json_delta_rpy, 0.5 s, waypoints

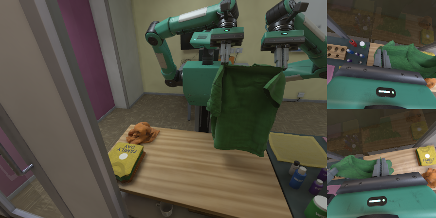R 582 76 1331, 67 0 -75, 0 -100 0, 3. L 581 254 1311, 67 0 -74, -1 -100 0, 4. Base. Camera 1183 34 1458, -83 -28 -48, -28 96 -7

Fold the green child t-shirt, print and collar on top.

{"right": {"position": {"x": 72.0, "y": -50.8, "z": -2.6}, "grip": 0.00}, "left": {"position": {"x": 71.7, "y": -49.6, "z": -1.1}, "rotation": {"roll": 0.1, "pitch": 0.0, "yaw": 0.0}, "grip": 0.00}, "base": {"forward": 0.0, "left": 0.1, "turn_left": 0.0}}
